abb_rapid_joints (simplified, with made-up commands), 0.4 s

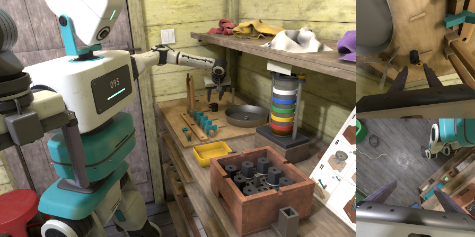R joints 42 112 -9 125 -55 107 -129, 240 -400 1137, 0 0 -100, 34 94 0, 128. L joints 97 90 -109 91 57 -93 115, 308 708 927, -22 55 -81, -93 -37 0, 53. Torso joints 375. Base. Camera 557 -632 1403, -30 87 -40, 95 30 -7
T_ROB_R: MoveAbsJ [42.5,111.7,-9.2,125.2,-55.1,107.4,-129.4], v10, fine, tool0;
T_ROB_R: g_MoveTo 128.0;
T_ROB_L: MoveAbsJ [97.2,90.0,-108.7,90.6,57.0,-93.4,115.0], v10, fine, tool0;
T_ROB_L: g_MoveTo 52.9;
Set_torso [375.5];
Set_base [0.0,0.0,0.0];

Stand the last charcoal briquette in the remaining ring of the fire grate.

T_ROB_R: MoveAbsJ [42.6,111.7,-9.3,125.2,-55.1,107.4,-129.4], v10, fine, tool0;
T_ROB_L: MoveAbsJ [94.7,89.1,-110.1,89.6,57.3,-89.9,117.0], v60, fine, tool0;
